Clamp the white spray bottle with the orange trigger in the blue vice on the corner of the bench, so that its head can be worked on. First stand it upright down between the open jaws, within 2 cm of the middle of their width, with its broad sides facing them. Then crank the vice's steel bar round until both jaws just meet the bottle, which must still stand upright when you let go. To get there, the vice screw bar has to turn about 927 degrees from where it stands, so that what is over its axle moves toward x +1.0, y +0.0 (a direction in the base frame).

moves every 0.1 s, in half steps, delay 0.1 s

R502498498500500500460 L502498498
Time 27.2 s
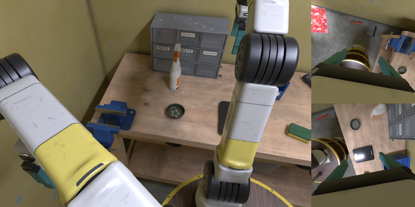C548 R570616427500600500520500598110e556572344 L440627314500600500520500598110e503574255

R494500503500504502460
R484504513502510502460
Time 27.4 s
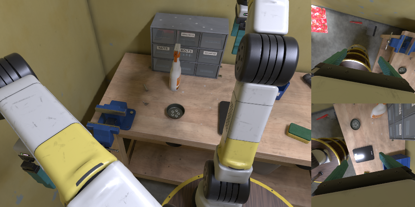C548 R570616428500600500521500598110e556572344 L440627314500600500520500598110e503574255

R473508522504518501500
R466510528507524503500
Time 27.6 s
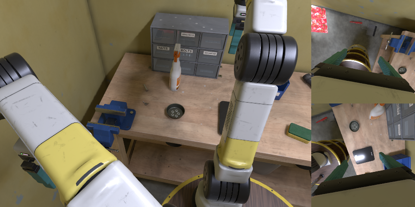C548 R568617430500600501526499597104e556572345 L440627314500600500520500598110e503574255

R462510532507528505475
R461510534507532505500
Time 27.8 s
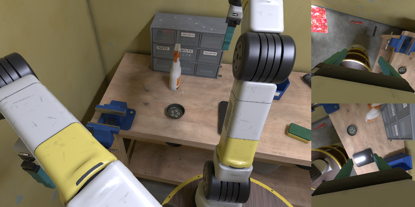C548 R565618433499600503533498594071e555573346 L440627314500600500520500598110e503574255

R461512534507534505500
R462512532509534505500
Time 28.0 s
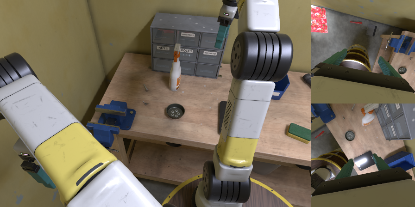C548 R559620438497600506547496588068e555573348 L440627314500600500520500598110e503574255

R464510532509534507500
R466510530509534507500
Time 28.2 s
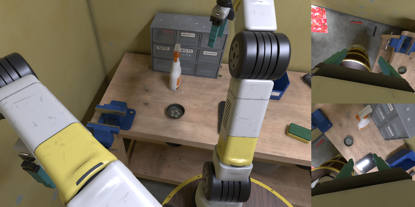C548 R555622442497599509558494581068e554573349 L440627314500600500520500598110e503574255

R466510530507534505500
R468510529507534505500
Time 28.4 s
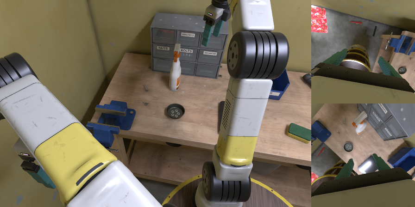C548 R551623445496599513569493572068e554574350 L440627314500600500520500598110e503574255

R468512529509534505500
R470512529509534505500
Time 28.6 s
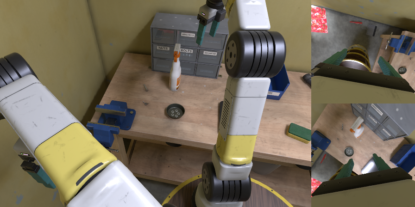C548 R547624449496599516578493562068e553574352 L440627314500600500520500598110e503574255

R470510529507532505500
R470512529507532505500
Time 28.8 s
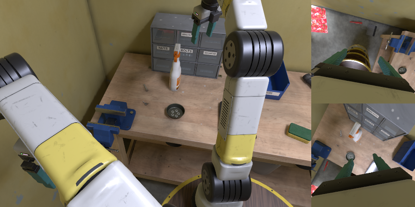C548 R544625452497598519584493554068e552575353 L440627314500600500520500598110e503574255

R468512529509534507500
R470512529509534507500
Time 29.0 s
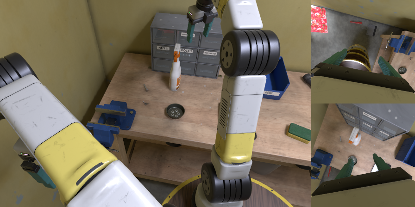C548 R540627457498598522591493540068e551575355 L440627314500600500520500598110e503574255

R470514529507534505500
R468516531507534505500
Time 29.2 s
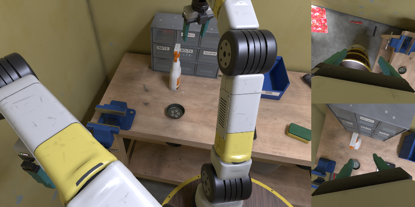C548 R536629460499597525596494527068e550576356 L440627314500600500520500598110e503574255

R469516533509534505500
R469518533509534505500
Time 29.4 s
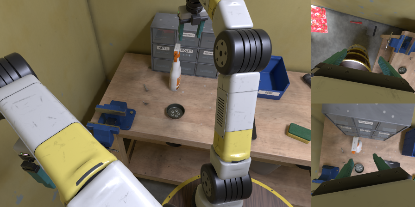C548 R532631464501596528599495514068e549577359 L440627314500600500520500598110e503574255

R468520531507532505500
R471524533507530505500
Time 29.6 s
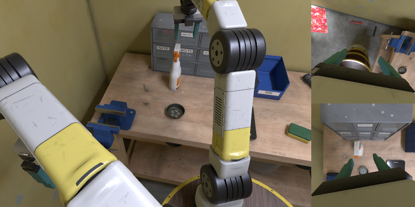C548 R529633468503595530600497501068e547578361 L440627314500600500520500598110e503574255

R474526530507528505500
R478526528507524503500
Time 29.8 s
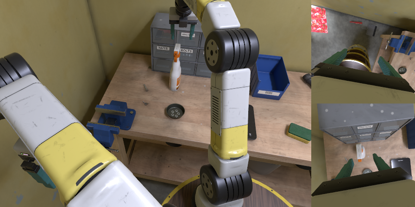C548 R525637472505595532599498489068e545580365 L440627314500600500520500598110e503574255

R487526522504516501500
R493526517
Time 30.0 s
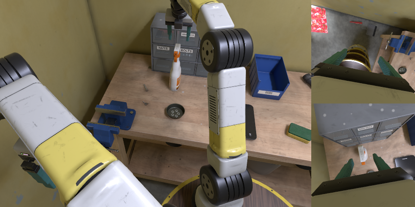C548 R523640475507594533598499481068e543582367 L440627314500600500520500598110e503574255

R498520510
hold
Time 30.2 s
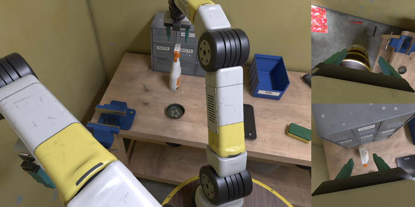C548 R522643477507594533598500480068e541583369 L440627314500600500520500598110e503574255

hold
hold
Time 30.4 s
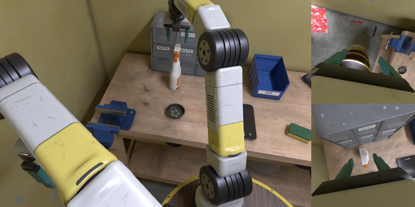C548 R522643478507594533598500480068e541584370 L440627314500600500520500598110e504574255

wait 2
R503496495
hold
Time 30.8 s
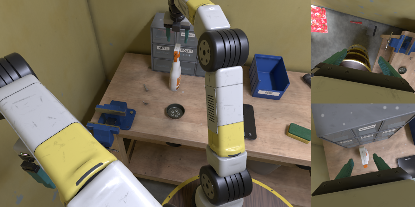C548 R522643478507594533598500480068e541583370 L440627314500600500520500598110e503574255

R503496495
hold
hold
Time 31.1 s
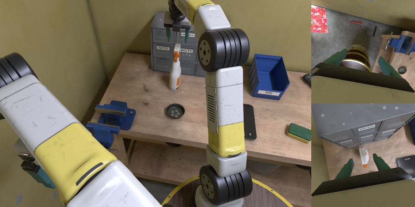C548 R522643477507594533598500480068e541583370 L440627314500600500520500598110e503574255

R503516504
R504534512
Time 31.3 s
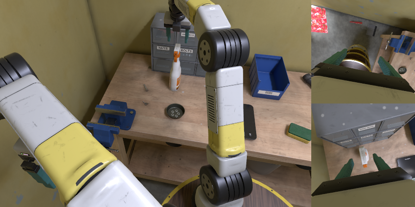C548 R522643477507594534598500480068e541583369 L440627314500600500520500598110e503574255

R502548516e503512520
R503552518
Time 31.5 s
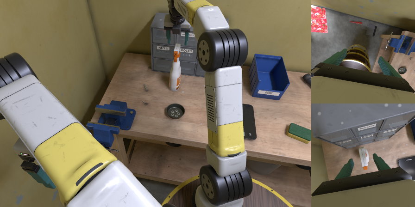C548 R523648479507594533598500480068e541584371 L440627314500600500520500598110e503574255

R505548517
R502540514
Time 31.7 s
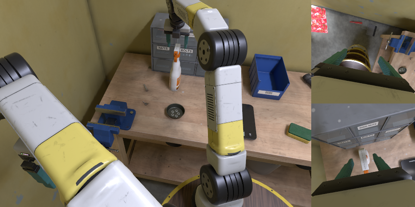C548 R523654482507594533598500480068e542586373 L440627314500600500520500598110e503574255

R503530510
R503520506
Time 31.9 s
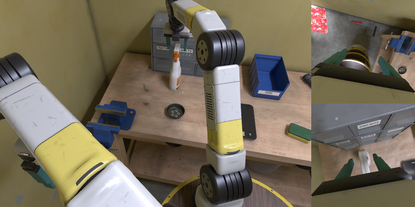C548 R523658483507594533598500480068e541587375 L440627314500600500520500598110e503574255

R502510502
hold
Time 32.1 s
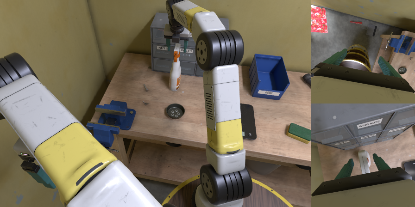C548 R523661484507594533598500480068e541588376 L440627314500600500520500598110e503574255

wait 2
R502498498500500502460
R502498498500500502460
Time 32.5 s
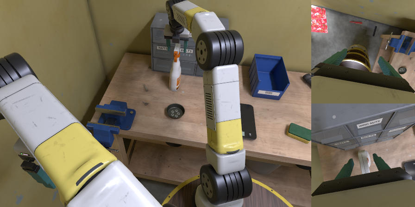C548 R523661484507594533598500480068e541588376 L440627314500600500520500598110e503574255

R502498498500500500460
hold
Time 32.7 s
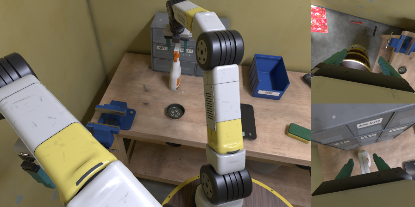C548 R523661484506594533598501480068e541588376 L440627314500600500520500598110e503574255

R501498496502500500460
R503496495502500500460
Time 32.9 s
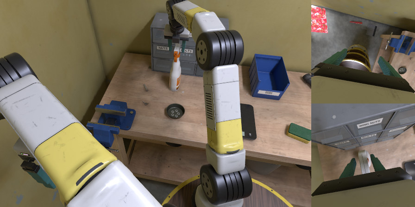C548 R523661484507594533598500480041e541588377 L440627314500600500520500598110e503574255

R502496498500500500500
hold
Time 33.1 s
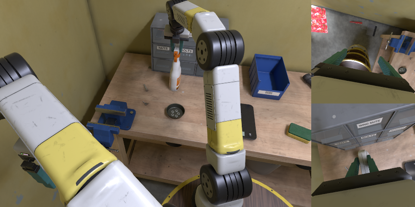C548 R523661484507594534598500480028e541588376 L440627314500600500520500598110e503574255

hold
hold
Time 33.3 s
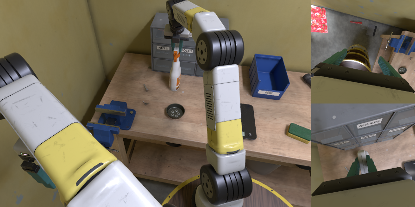C548 R523661484507594534598500480023e541588376 L440627314500600500520500598110e503574255

R502490498 L500508500504500499500
R501474496 L497522505510500498500
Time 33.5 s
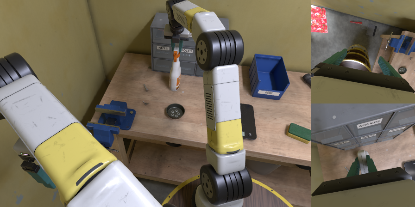C548 R523661484507594534598500480024e541588376 L440627314500600500520500598110e503574255

R499448494 L493534507516500498500
R497426490 L490542512520500497500
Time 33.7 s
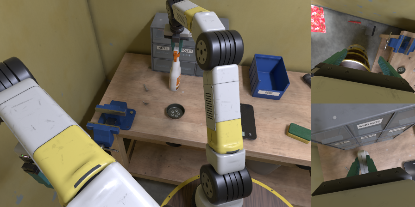C548 R523661484507594533598500480024e541588376 L439629315501600502520498598110e503574254

R487408482504494501500 L488548516526500496500
R478402473502484502500 L487554518530500495500
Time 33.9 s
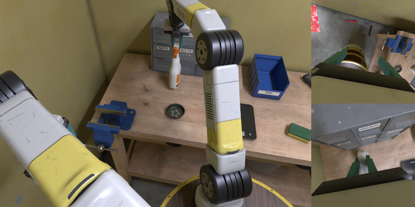C548 R522653483507594533598500480024e541587376 L438634317502599510520490597110e503574252

R468404460502474500500 L487552518532500495500
R456416452504468499500 L487550520534500495500
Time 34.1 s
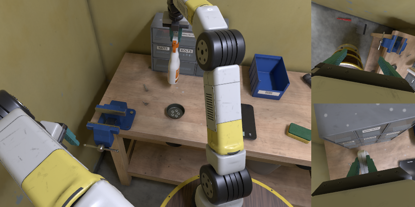C548 R520642481505594533599500486024e541586373 L436641319505598521520479596110e503574250

R447428445504466501500 L489548518533500493500
R444440440500464502500 L488546516533500493500
